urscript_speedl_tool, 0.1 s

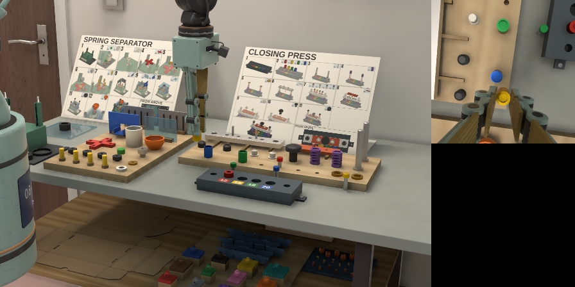R -48 466 1629, 0 100 1, -41 1 -91, 23. Base. Camera 579, 0 30 95, 100 0 0

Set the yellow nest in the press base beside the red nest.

speedl(in_tool([0.194, 0.135, -0.030, 0.00, 0.00, 0.00]), a=5)
rq_move(235)
set_base([0.000, 0.000, 0.00])
